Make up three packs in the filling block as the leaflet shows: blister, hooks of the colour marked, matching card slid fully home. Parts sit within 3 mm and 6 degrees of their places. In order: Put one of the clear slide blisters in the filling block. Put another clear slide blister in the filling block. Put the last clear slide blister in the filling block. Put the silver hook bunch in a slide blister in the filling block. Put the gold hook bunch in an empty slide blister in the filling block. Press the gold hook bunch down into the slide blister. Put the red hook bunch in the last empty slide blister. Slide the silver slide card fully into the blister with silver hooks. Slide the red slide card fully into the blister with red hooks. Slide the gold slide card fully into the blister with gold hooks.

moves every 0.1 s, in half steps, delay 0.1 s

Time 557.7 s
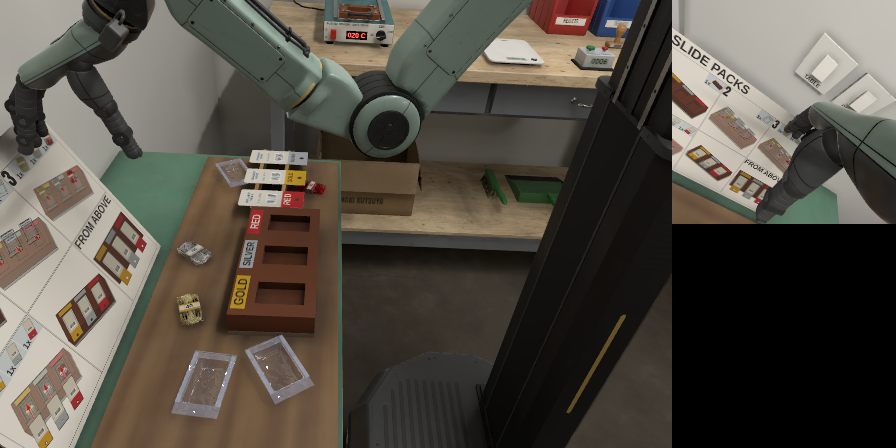C537 R421583401500600500400500503115t519487648i527625649m505626650r484626645e520575418

hold
R500494500
R500488500
R500482500
R500482500
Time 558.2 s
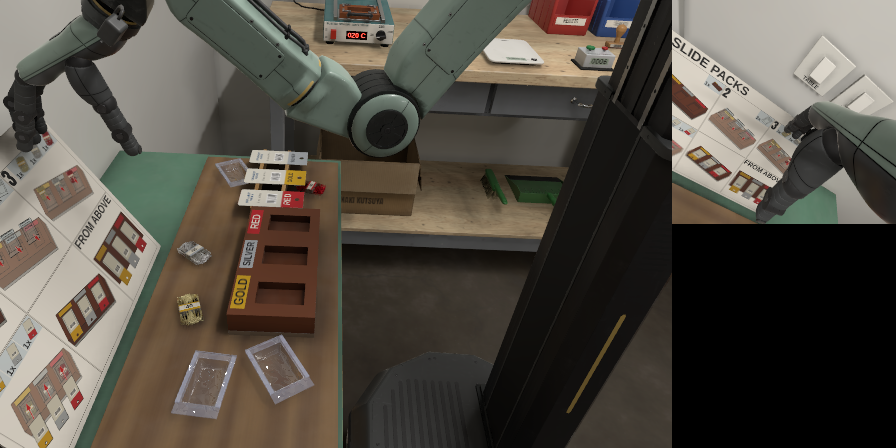C537 R421581401500600500400500503115t519487648i527625649m505626650r484626645e519574418

R500486500
hold
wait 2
Rm500498500
Ri497500500m500477498r500488501
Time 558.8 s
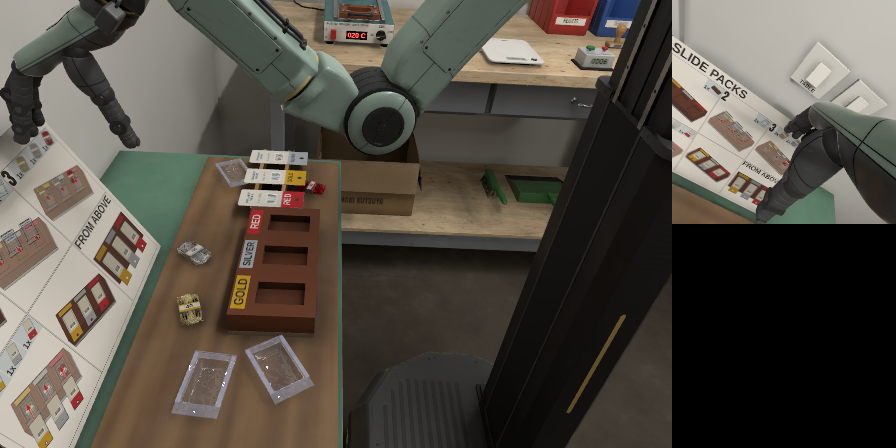C537 R421579401500600500400500503115t519487648i527625649m505625650r484626645e518573418

Ri495500500m501448482r500451492
Ri493500499m502436455r502430465
Rm502454450r503441438
Rm502480465r504473445
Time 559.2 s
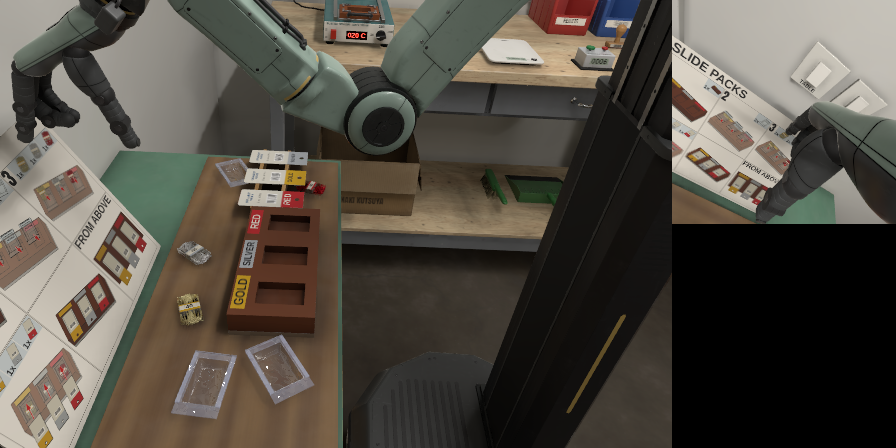C537 R421579401500600500400500503083t519487647i520622650m507557609r486554610e518573418

Rm501496486
Rm500498492r500500491
Ri500501500m500500494
R505506493t500503501i500497500
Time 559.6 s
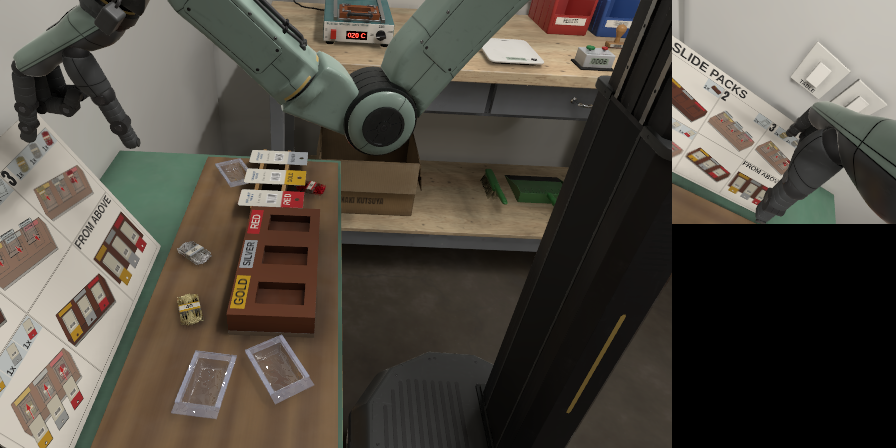C537 R421579401500600500400500503080t520487647i520621650m508552591r487548580e518574418

R513514484501502498500t500507501i500494500
R529532467504504495500t500510501i500491500
R546550447505504493500t500511500i500495500
R559564431508504492500t500509500i500495500
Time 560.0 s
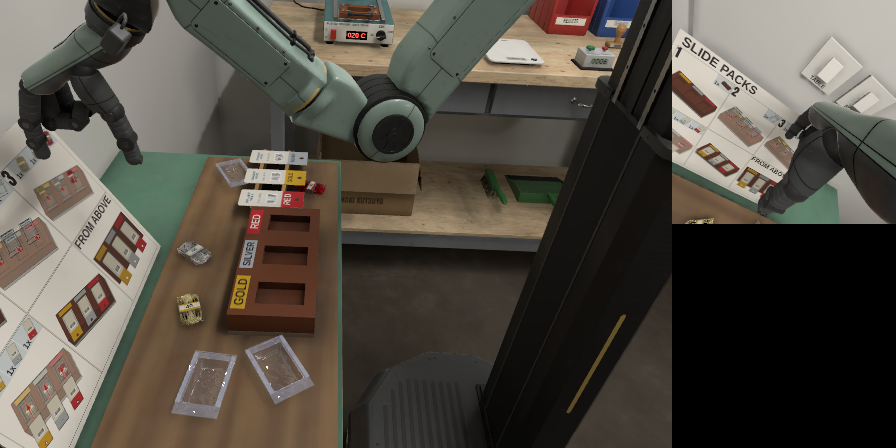C537 R425584396502600502400502505068t520496649i520613650m508553590r487548580e521575416

R565572421510506491500t500504500
R569576418509506493500t500502500
R569578418510504496500t500507501i500493501m500500498r500500498
R570576419513502499500t500501500i500499500m500499500r499500500
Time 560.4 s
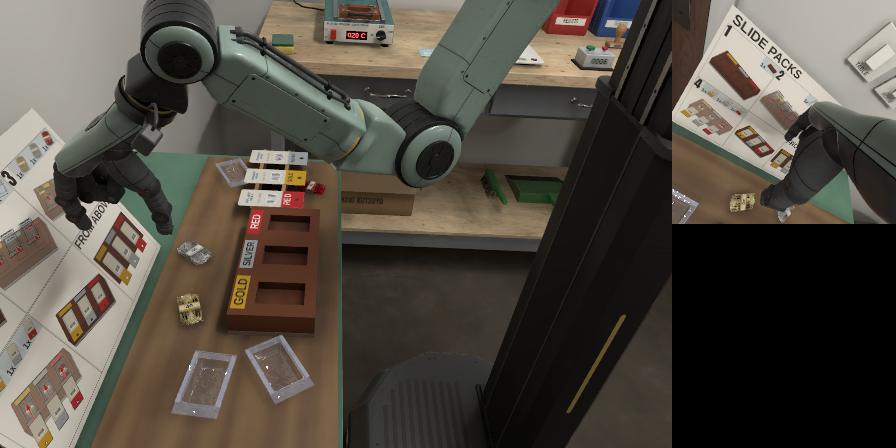C537 R442603376508599510401507510058t520503649i520608650m508553589r487548579e536582408

R570576419513502499500m500500501r500500501
R570576419513500501500m500500501r500500501
R570578419513498505500t500499500
R564572429512498507500
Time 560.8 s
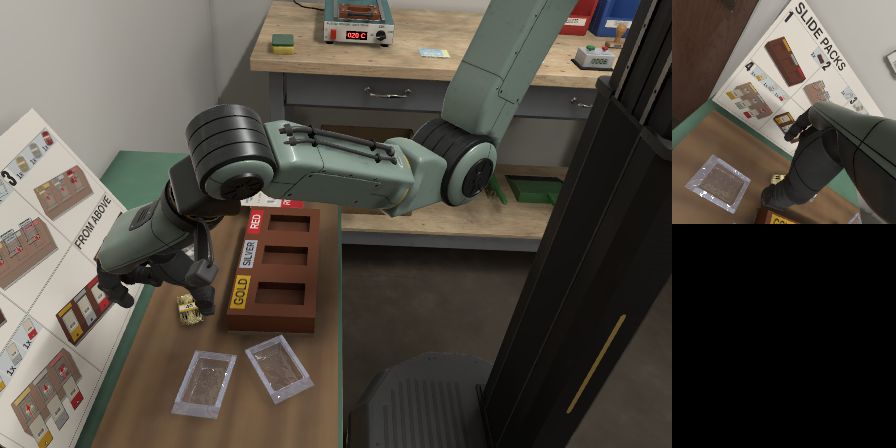C537 R458620358506598520401504511058t520503649i520608650m508553590r487548580e547585403

R551566445508498506500
R533552466506498502500
R517532485
R506516496500500500500
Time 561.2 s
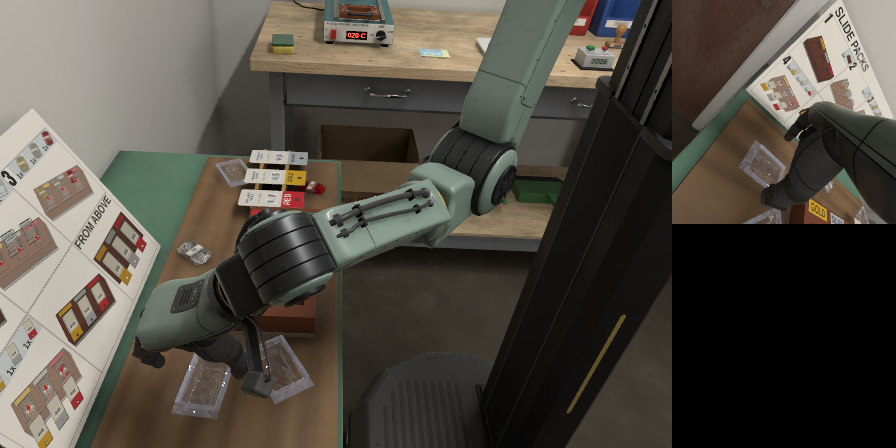C537 R466631350503596526401500510058t520503649i520608650m508553590r487548580e551585400

hold
hold
R500502500t500499500
R500516506t500503500i500496500
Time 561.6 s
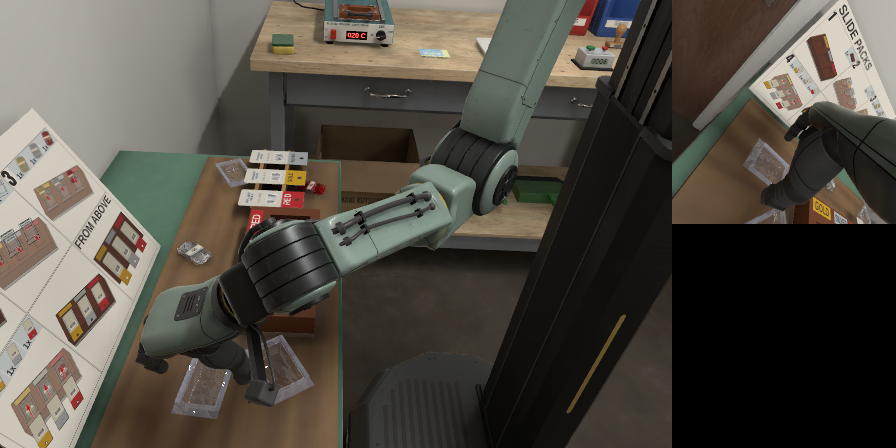C537 R466632350503597526401500510058t520503649i520608650m508553590r487548580e552585400

R500532511t500504500i500495500
R499538513i500495500
R500536511t500504500i500495500
R501526507499500502500t500504500i500495500
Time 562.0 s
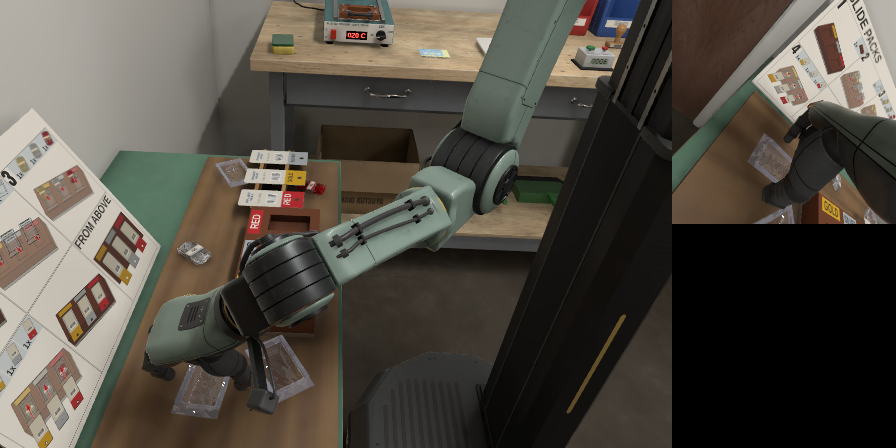C537 R466640353503597526401501510051t520507649i520602650m508553590r487548580e553586402

R500516504i500495500
Rt500504500i500495500
Rt499504500i499495500
Rt499504500i499495500
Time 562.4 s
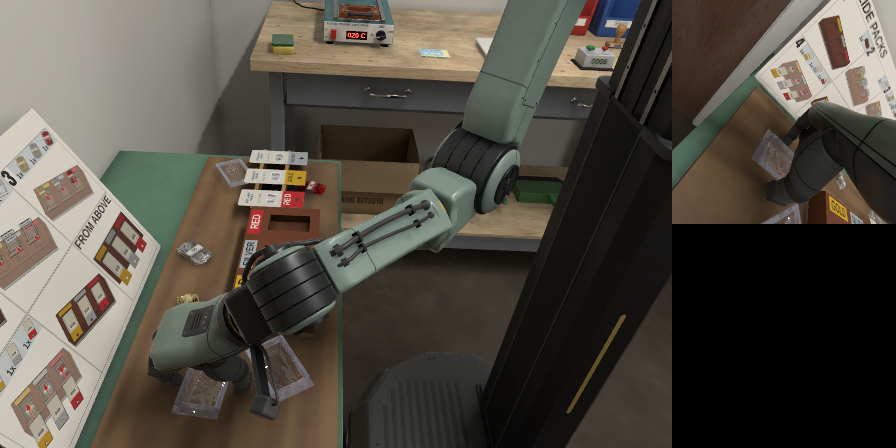C537 R466642353502597526401500510043t520512649i520596650m508553590r487548580e553587403

Rt500504500i500495500
Rt500504500i500495500
Rt500504500i500495500
Rt500504500i500495500
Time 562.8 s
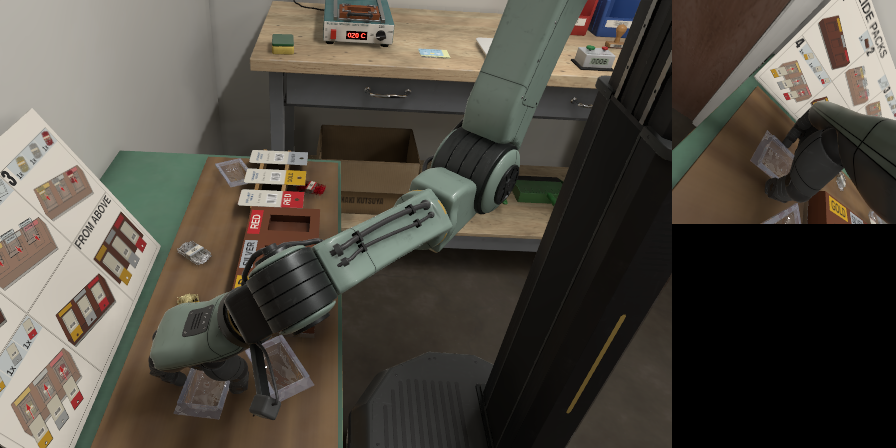C537 R466642353502597526401500510036t519516649i519590650m508552589r487548580e553587403

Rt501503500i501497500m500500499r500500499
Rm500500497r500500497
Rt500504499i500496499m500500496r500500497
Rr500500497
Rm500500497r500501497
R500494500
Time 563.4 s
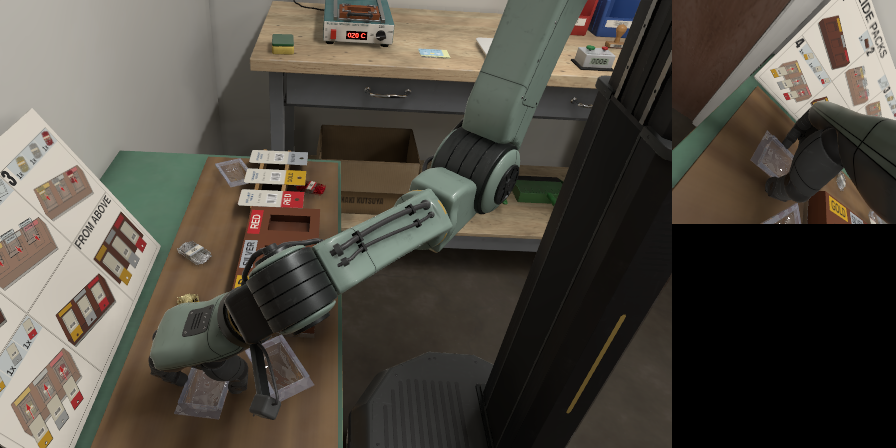C537 R466642353502597526401500510035t519517648i519589650m508552585r487549576e553587403

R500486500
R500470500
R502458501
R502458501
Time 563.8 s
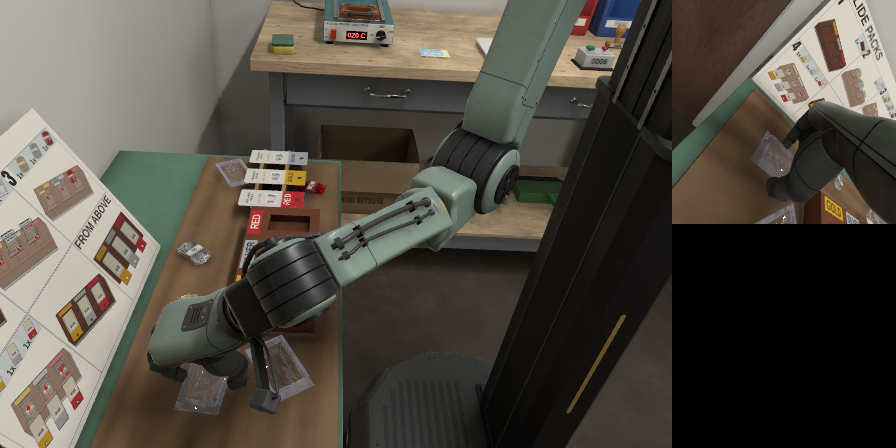C537 R466637353502597526401500510035t519517648i519589650m508552584r487549574e553587403

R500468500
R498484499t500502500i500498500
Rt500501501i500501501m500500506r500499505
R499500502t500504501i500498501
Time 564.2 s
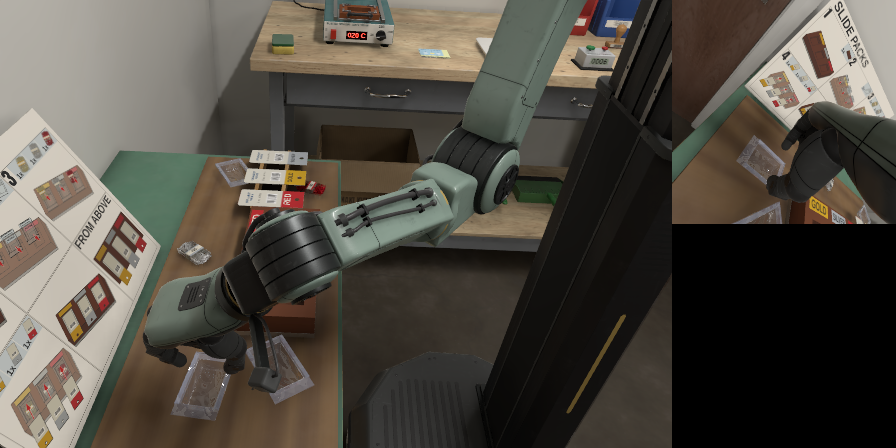C537 R466631353502597526401500510030t519520648i520586649m508552584r487549574e553586403

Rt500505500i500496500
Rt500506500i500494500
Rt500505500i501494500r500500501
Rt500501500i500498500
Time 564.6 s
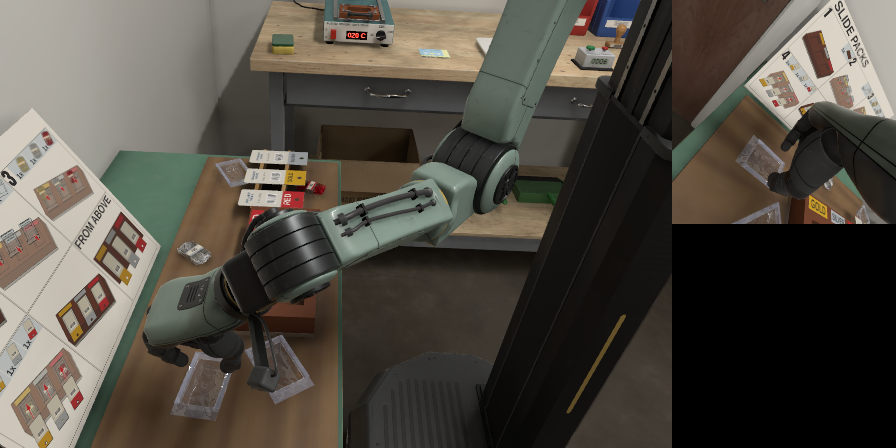C537 R466631353502597526401500510023t520526649i520583650m508552589r487548579e553586403

Rt500496500i500508500
Rt500492500i499512500
Rt500490500i499514500
Rt500489500i499512500
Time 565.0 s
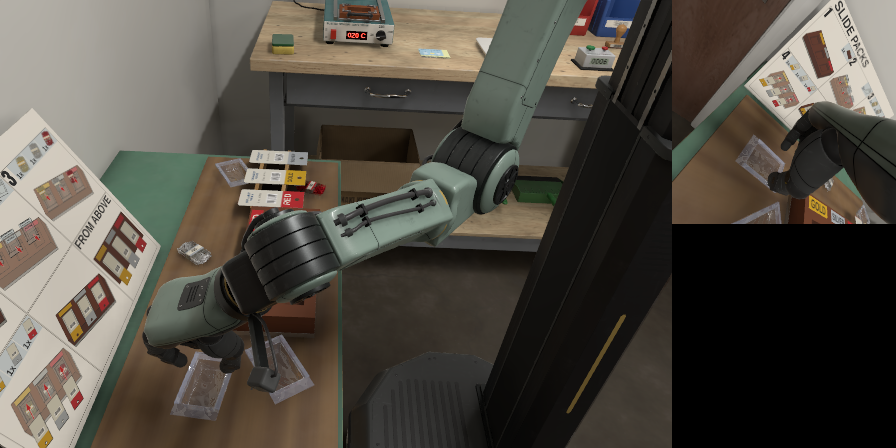C537 R466631353502597526401500510031t519521649i520590650m508552590r487548580e553586403

Rt500489500i500511500
Rt500491500i500508500
hold
hold
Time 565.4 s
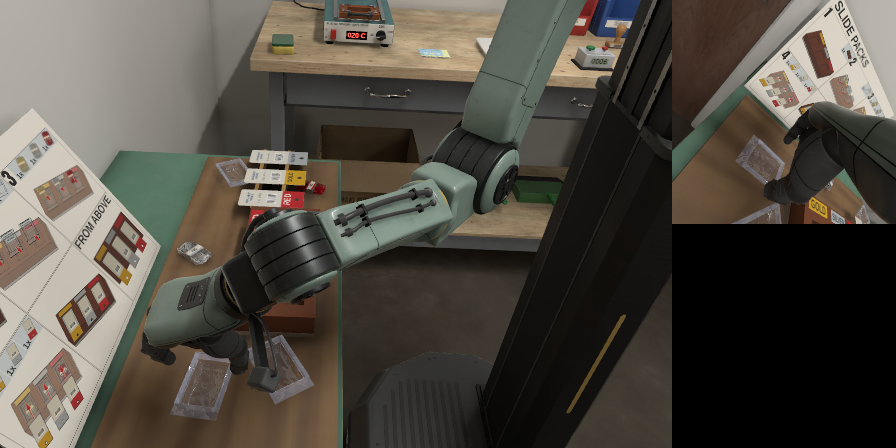C537 R466631353502597526401500510050t519509649i519603650m508552590r487548580e553586403

hold
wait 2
R500500494t500497500i500503500
R499502487500502500500t500496500i500505500
R498502484
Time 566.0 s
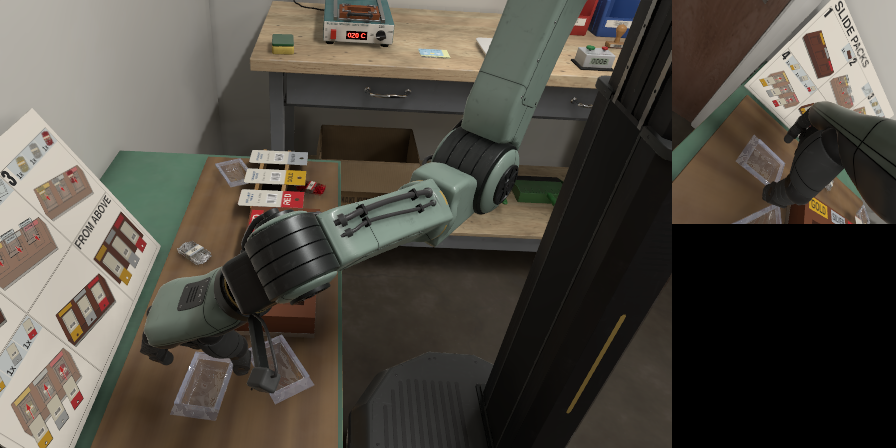C537 R466631352502597526401500510054t519506649i519606650m508552590r487548580e552586401

R499500487
R501500492
hold
hold
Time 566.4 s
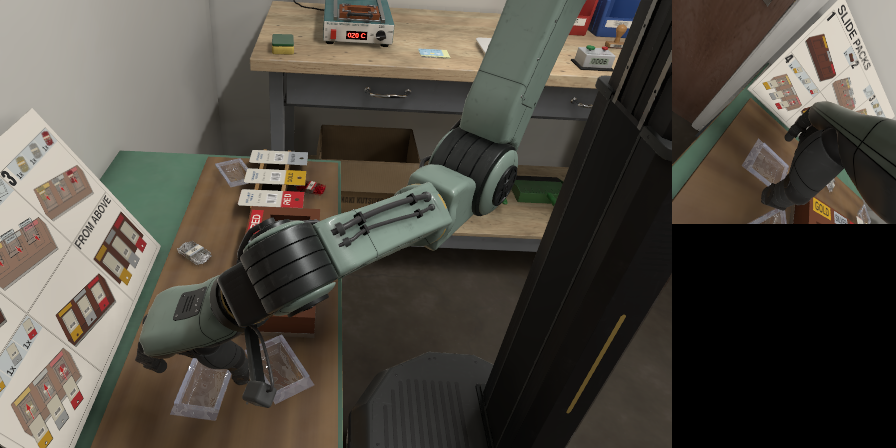C537 R466632350503597526401500511058t519504649i519609650m508552590r487548580e551585400

hold
R500518506t500503500i500498500
R500536511t500505500i500497500
R502540512
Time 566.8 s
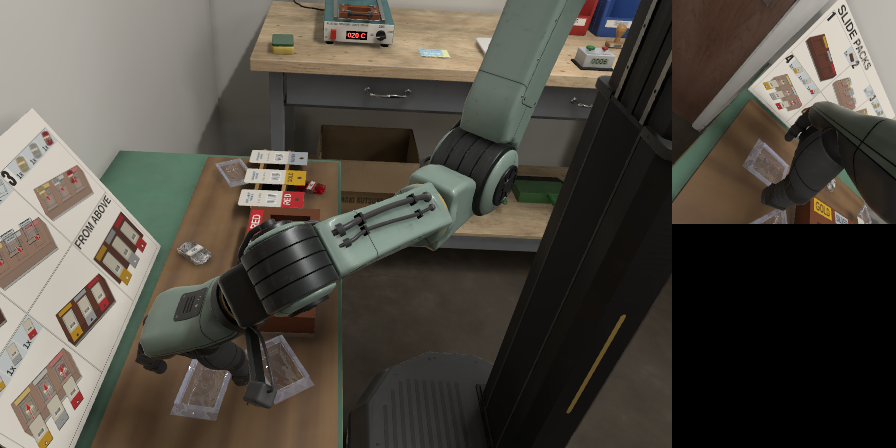C537 R466634351503597526401500511056t519505649i519608650m508552590r487548580e552586401

R502536510t500504500i500497500
R501526507t500504500i500497500
R500516504i500497500
Rt500504500i500497500
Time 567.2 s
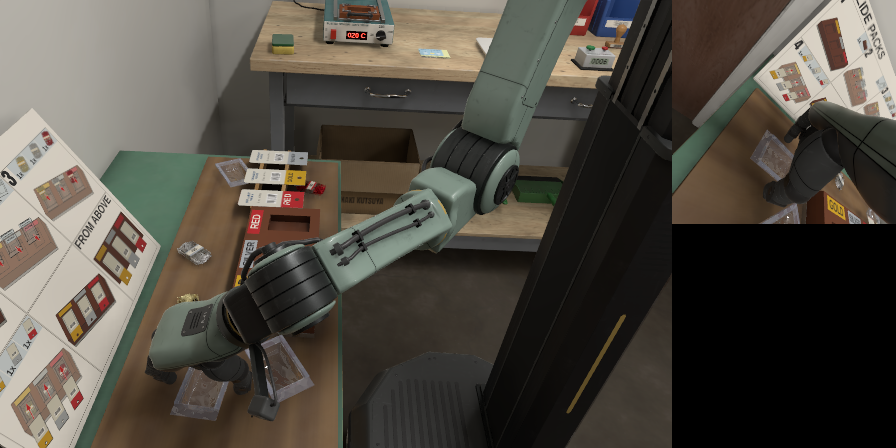C537 R466641352503597526401500511049t519511649i519604650m508552590r487548580e553586402

Rt500504500i500497500
Rt500504500i500497500
R500500500t500504500i500496500
Rt500504500i500496500
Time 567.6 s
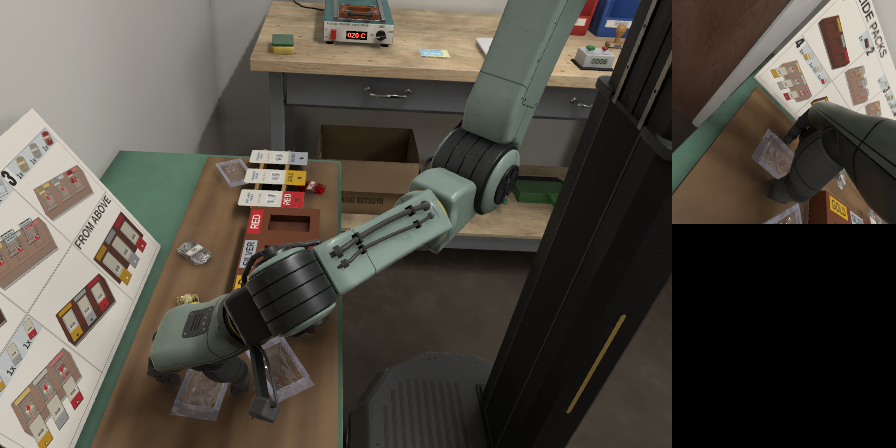C537 R466642353503597526401500511042t519515649i519600650m508552590r487548580e553586403

Rt500504500i500496500
Rt500504500i500495500
Rt500503500i500495500
Rt500503500i500495500
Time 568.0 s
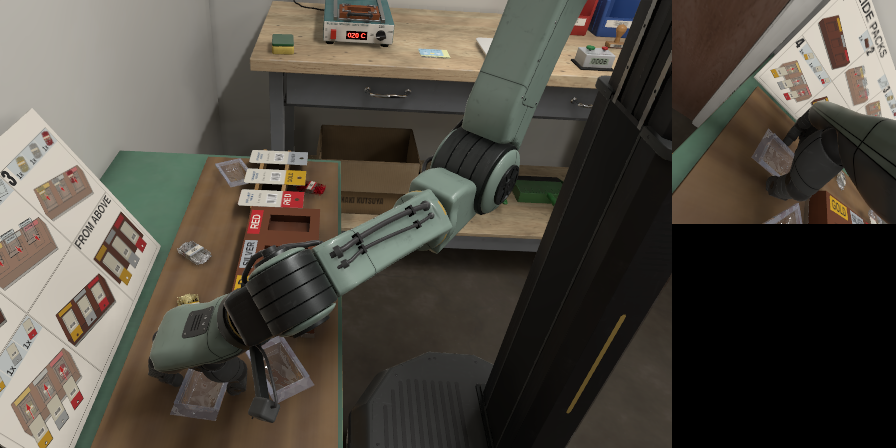C537 R466642353503597526401500511035t519519649i519595650m508552590r487548580e553586403

Rt500501500i500497500m500500499r500500499
Rt500502499m500500497r500500497
Rt501504499i501496499m500500496r500500496
R500494500m500500496
R500486500r500501498
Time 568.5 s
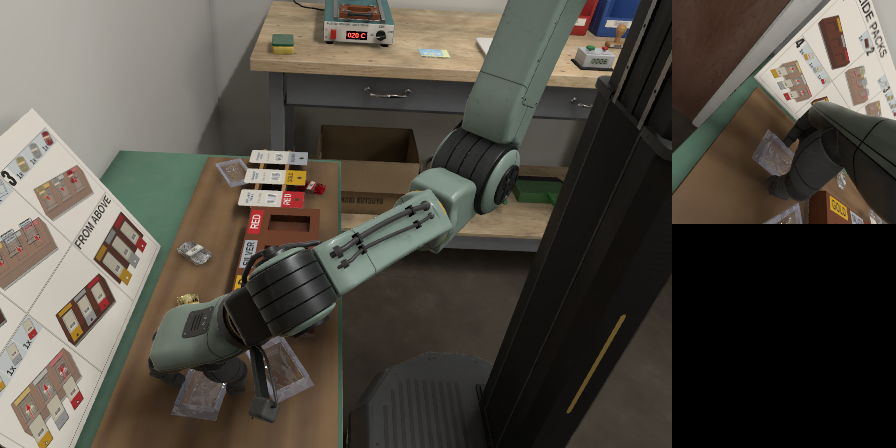C537 R466642353503597526401500511034t520520648i520593650m508552586r487549577e553586403

R500470500
R499456502
R500458500
R500470500
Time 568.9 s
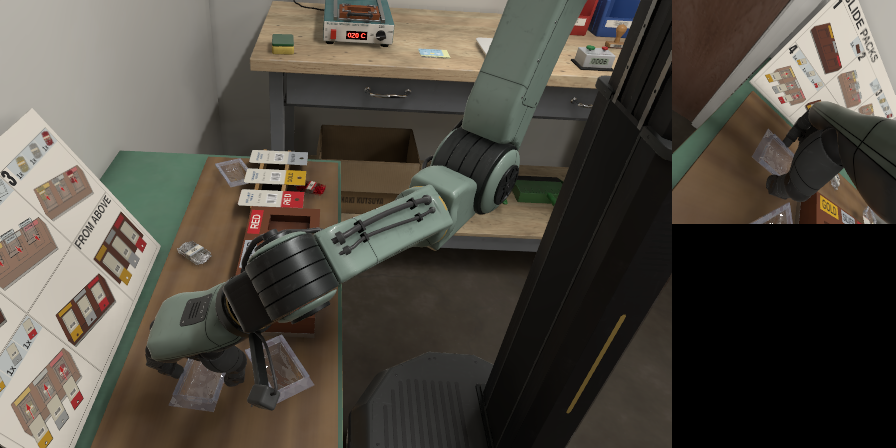C537 R466634353502597525401500511033t520520648i520592650m508552584r487549575e553586402

R500484500
hold
hold
R500492504502500496500
